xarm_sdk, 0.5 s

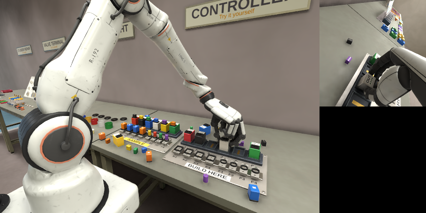R 580 -268 809, -1 -1 -100, -2 -100 1, 28, tips 21 39 176, 34 89 177, 9 88 177, -15 61 79, -31 60 72. Base. Camera -85 -353 1150, 82 51 -28, 52 -85 -4
arm.set_servo_cartesian([580.4, -267.6, 809.3, 179.2, 0.4, -1.4])
arm.set_gripper_position(177)
arm.move_thumb(21.3, 39.0, 176.4)
arm.move_index(33.5, 88.9, 177.4)
arm.move_middle(9.2, 88.5, 176.9)
arm.move_ring(-14.7, 61.2, 79.4)
arm.move_little(-31.2, 59.6, 72.3)
base.move(0.0, 0.0, 0.0)

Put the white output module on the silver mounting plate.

arm.set_servo_cartesian([577.0, -266.6, 793.7, 179.4, 0.8, -1.4])
arm.set_gripper_position(89)
arm.move_thumb(22.0, 46.8, 174.3)
arm.move_index(33.4, 85.6, 176.2)
arm.move_middle(9.1, 84.3, 175.3)
arm.move_ring(-15.0, 61.8, 79.0)
arm.move_little(-30.5, 59.5, 72.3)
base.move(-0.1, 0.0, 0.0)
